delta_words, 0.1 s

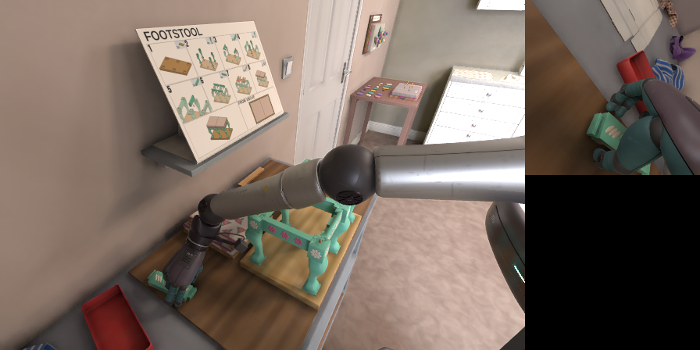R -196 630 404, -24 96 10, -39 0 -92, 53, tips 15 13 124, 24 81 125, 6 81 125, -10 40 66, -21 39 59. Base. Camera 659, 1 55 84, 100 -1 0

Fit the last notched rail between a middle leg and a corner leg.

R down 1 tipaway 0 close 10t500506500i500495500m500495500r500500500l500500500
